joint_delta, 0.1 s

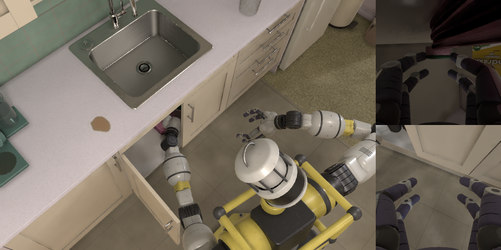R joints 22 70 -27 135 -127 53 -73, 641 -345 212, 54 41 -74, 61 -79 0, 125, tips 29 -75 235, 29 75 235, -29 75 235, -29 -75 234. L joints 44 -12 -12 55 -122 29 17, 1055 -119 101, 72 -66 -24, 69 71 12, 66, tips 29 45 235, 29 -46 235, -29 -44 234, -29 44 234. Torso joints 183. Camera 18 533 2141, 38 -27 -89, -54 -84 2

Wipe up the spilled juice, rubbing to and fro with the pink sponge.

R500499499500499500500501t500499500i500500500m500500500r500500500 L481498502529458455561496t500498499i500503499m500500500r500501500 T501
